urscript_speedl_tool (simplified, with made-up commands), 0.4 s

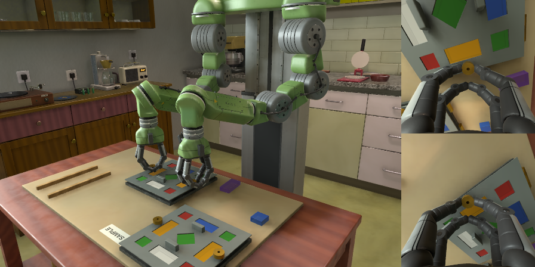R -180 431 991, 0 100 0, 98 0 22, 17, tips 18 -16 146, 18 17 146, -18 6 142, -18 -5 142. L -30 432 863, 0 100 0, 87 0 50, 17, tips 19 16 146, 18 -17 146, -18 -5 142, -18 6 142. Base. Camera 480, -1 30 95, 100 3 0

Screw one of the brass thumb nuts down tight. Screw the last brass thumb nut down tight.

right: speedl(in_tool([0.014, -0.034, 0.000, 0.00, 0.00, 2.07]), a=5)
right: rq_move(250)
right: set_thumb([0.000, 0.000, 0.000])
right: set_index([0.000, 0.000, 0.000])
right: set_middle([0.000, 0.000, 0.000])
right: set_ring([0.000, 0.000, 0.000])
left: speedl(in_tool([0.015, -0.033, 0.000, 0.00, -0.01, 2.06]), a=5)
left: rq_move(250)
left: set_thumb([0.000, 0.000, 0.000])
left: set_index([0.000, 0.000, 0.000])
left: set_middle([0.000, 0.000, 0.000])
left: set_ring([0.000, 0.000, 0.000])
set_base([0.000, 0.000, 0.000])
